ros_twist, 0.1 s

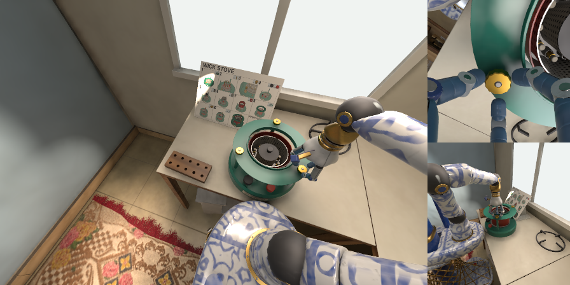R 351 -39 1017, 0 -2 -100, 99 13 0, 34, tips 0 -25 146, 22 12 147, -22 13 147. Base. Camera 35 174 1514, 53 18 -83, 32 -95 -1

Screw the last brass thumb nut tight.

twist: {linear: {x: 0.001, y: 0.002, z: -0.004}, angular: {x: -0.03, y: 0.05, z: 2.14}}
gripper: {position: 0.034}
thumb: {thumb_x: 0.000, thumb_y: 0.000, thumb_z: 0.000}
index: {index_x: 0.000, index_y: 0.000, index_z: 0.000}
middle: {middle_x: 0.000, middle_y: 0.000, middle_z: 0.000}
cmd_vel: {linear: {x: 0.000, y: 0.000}, angular: {z: 0.00}}
